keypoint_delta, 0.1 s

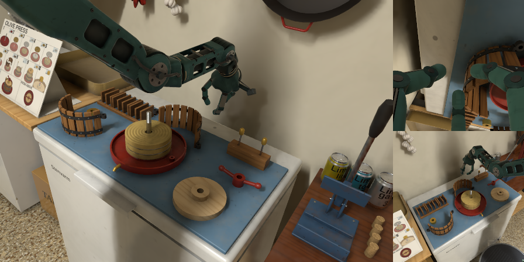R 104 469 899, -18 95 25, -82 0 -58, 37, tips 0 -27 152, 23 13 153, -23 13 152. Base. Camera 611, 5 54 84, 100 -8 0

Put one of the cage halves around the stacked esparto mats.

R500499500503501502496501497t500500500i500501500m500500500 B500500500
